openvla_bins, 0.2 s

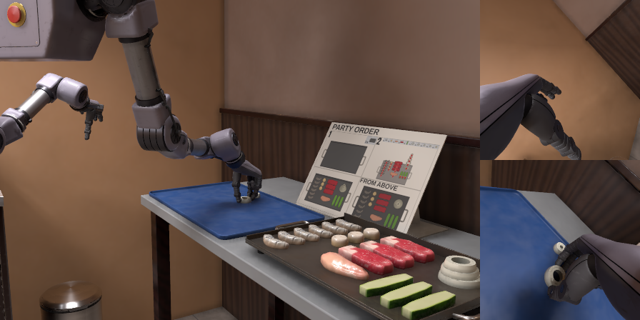R 17 123 1561, 0 99 17, 70 -12 71, 37, tips 15 19 124, 23 72 125, 5 71 125, -11 40 66, -27 38 60. L -516 -115 1645, -13 78 61, -8 60 -80, 96, tips 15 12 123, 26 -105 124, 5 -106 125, -16 -106 122, -40 -102 103. Base. Camera 1261, 0 -98 -17

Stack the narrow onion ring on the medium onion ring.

128 127 128 128 128 128 56 128 128 128 128 127 128 128 128 128 128 128 127 128 128 127 128 128 128 128 128 128 255 128 128 128 128 128 128 128 128 128 128 128 128 128 128 128 128 128 128
